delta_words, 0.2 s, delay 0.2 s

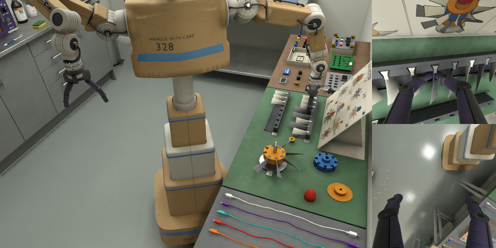R -428 642 952, 0 100 0, 99 0 11, 126, tips 0 -74 146, 0 74 147. L 555 997 1266, -10 97 -20, -41 -23 -88, 1, tips 0 9 146, 0 -9 147. Base. Camera 1809, -5 63 77, 100 8 0

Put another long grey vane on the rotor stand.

R right 0 tipaway 0 L left 2 up 31 near 3 ccw 1 close 1t500475485i500535476 B500500500
